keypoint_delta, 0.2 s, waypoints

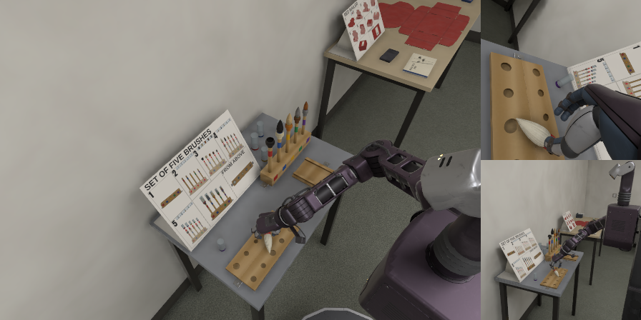R 22 987 485, 0 99 15, -100 0 -4, 32, tips 13 17 104, 20 61 105, 5 61 105, -9 34 55, -18 33 50. Base. Camera 1058, -5 77 63, 100 7 0

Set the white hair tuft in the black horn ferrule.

R504506497503499506495498503t500499501i500502500m500501500r500500500l501500501 B500500500
